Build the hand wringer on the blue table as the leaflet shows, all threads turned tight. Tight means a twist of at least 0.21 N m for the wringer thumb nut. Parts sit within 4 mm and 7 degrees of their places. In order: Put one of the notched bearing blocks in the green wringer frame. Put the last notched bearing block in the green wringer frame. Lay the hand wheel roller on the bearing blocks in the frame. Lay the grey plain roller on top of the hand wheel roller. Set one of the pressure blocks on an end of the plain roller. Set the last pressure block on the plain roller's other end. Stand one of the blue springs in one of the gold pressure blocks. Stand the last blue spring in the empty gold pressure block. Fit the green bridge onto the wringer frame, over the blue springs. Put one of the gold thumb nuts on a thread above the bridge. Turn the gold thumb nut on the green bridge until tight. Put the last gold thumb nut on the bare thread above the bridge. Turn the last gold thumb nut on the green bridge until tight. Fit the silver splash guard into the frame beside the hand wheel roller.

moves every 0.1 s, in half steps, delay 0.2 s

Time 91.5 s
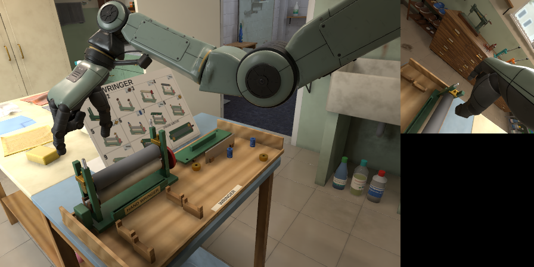C526 R436564386488599506436497423051t519509649i520607650m508552589r487548579e532531370

R598522582t500509500i500490500
R597528583498500494500t500509500i500490500
R597534580t500509500i500490500
R594540579498498494500t500509500i500489500
R594546579498500494500t500502500i500493500
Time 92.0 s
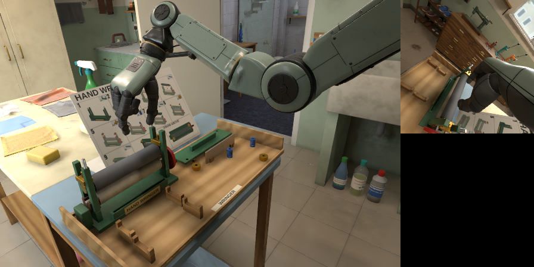C526 R463568409491600504435498424029t519523649i520592650m508552589r487548579e546538379

R591550577498500494500t500503500i500495500
R589554575498500494500t501507498i501490498m500500499r500500499
R588556574500500496500t500501500i500498500m500501500r500500501
R586560570500500496500t501500500i500501500
R585562572500500496500t500498501r500500501
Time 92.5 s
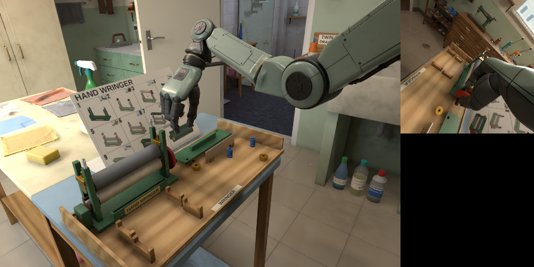C526 R489582430495600502436499423014t520532648i520578650m508552589r487548579e558538389

R582562571500500496500
R575558564500500496500
R564548554500500496500
R544532538
R526516521
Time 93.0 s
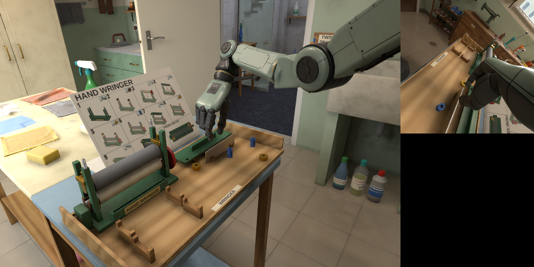C526 R511599449499600500436499423018t520531649i520582650m508553589r487548580e566531401

R511508510
R505504504
hold
hold
hold
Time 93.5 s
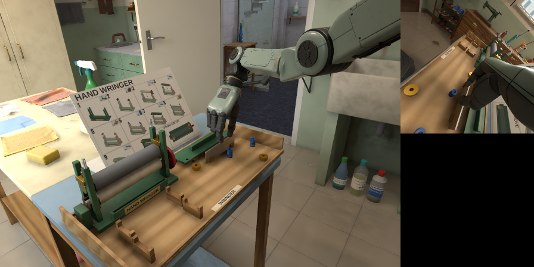C526 R517603454499600500436500423017t520531649i520582650m508553589r487548580e567528404

hold
hold
R504512495
R509526492
R514540489
R515548486
